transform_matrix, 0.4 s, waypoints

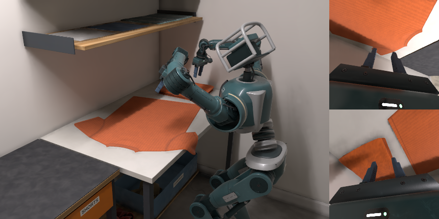R 461 -389 986, 17 -3 -99, 20 98 1, 42. L 413 180 1071, 51 5 -86, -24 97 -9, 42. Base. Camera -365 1486 1595, 46 -80 -39, -87 -50 1
right matrix: -0.965 0.200 0.170 0.461 0.198 0.980 -0.025 -0.389 -0.171 0.009 -0.985 0.986; gripper: 0.042
left matrix: -0.824 -0.241 0.513 0.413 -0.254 0.966 0.046 0.180 -0.507 -0.092 -0.857 1.071; gripper: 0.042
base: 0.000 0.000 0.000

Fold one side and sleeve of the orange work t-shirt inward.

right matrix: -0.852 0.510 0.114 0.446 0.510 0.859 -0.035 -0.353 -0.115 0.029 -0.993 0.955
left matrix: -0.705 -0.608 0.365 0.373 -0.624 0.777 0.087 0.169 -0.336 -0.166 -0.927 1.026
